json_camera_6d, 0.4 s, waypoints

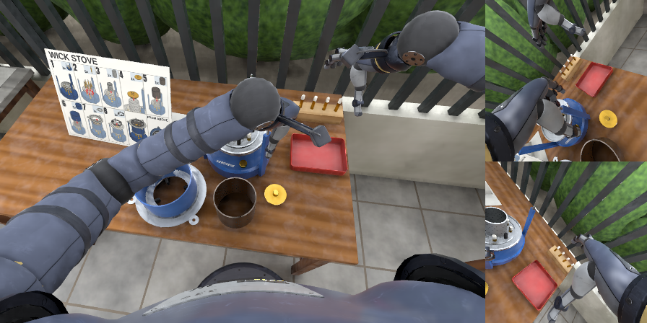R 238 -171 573, 0 50 87, -22 -85 49, 96, tips 15 -34 109, 21 126 110, 4 127 111, -13 128 107, -30 122 87. L 87 -55 553, 0 50 87, -54 73 -42, 58, tips 15 3 124, 15 -97 125, 6 -44 74, -10 -41 66, -22 -40 59. Base. Head -5 60. Camera 737, 0 -50 -87
{"right": {"position": [0.238, -0.171, 0.573], "rotation": [-0.976, 0.189, -0.107, -0.217, -0.845, 0.488], "gripper": 0.096, "thumb": [0.015, -0.034, 0.109], "index": [0.021, 0.126, 0.110], "middle": [0.004, 0.127, 0.111], "ring": [-0.013, 0.128, 0.107], "little": [-0.030, 0.122, 0.087]}, "left": {"position": [0.087, -0.055, 0.553], "rotation": [0.843, 0.466, -0.267, -0.537, 0.730, -0.422], "gripper": 0.058, "thumb": [0.015, 0.003, 0.124], "index": [0.015, -0.097, 0.125], "middle": [0.006, -0.044, 0.074], "ring": [-0.010, -0.041, 0.066], "little": [-0.022, -0.040, 0.059]}, "base": [0.000, 0.000, 0.000], "head": [-0.087, 1.047]}

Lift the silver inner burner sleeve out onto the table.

{"right": {"position": [0.237, -0.171, 0.573], "rotation": [-0.976, 0.189, -0.106, -0.217, -0.845, 0.489], "gripper": 0.096, "thumb": [0.015, -0.034, 0.109], "index": [0.021, 0.126, 0.109], "middle": [0.004, 0.127, 0.111], "ring": [-0.013, 0.128, 0.107], "little": [-0.030, 0.123, 0.087]}, "left": {"position": [-0.008, -0.154, 0.643], "rotation": [0.844, 0.465, -0.267, -0.536, 0.731, -0.422], "gripper": 0.058, "thumb": [0.015, 0.003, 0.124], "index": [0.015, -0.096, 0.126], "middle": [0.006, -0.044, 0.075], "ring": [-0.010, -0.041, 0.066], "little": [-0.021, -0.040, 0.059]}, "base": [0.000, 0.000, 0.000], "head": [-0.085, 1.045]}
